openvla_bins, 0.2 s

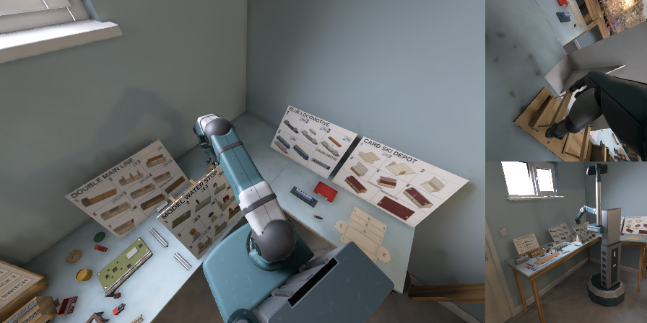R -164 37 955, -22 73 65, 76 54 -36, 60, tips 15 -3 124, 15 98 125, 6 44 63. Base. Camera 858, 0 -63 -78

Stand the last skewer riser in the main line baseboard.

129 128 130 128 128 128 119 128 128 128 128 128 128 128 128 128 128 128 128
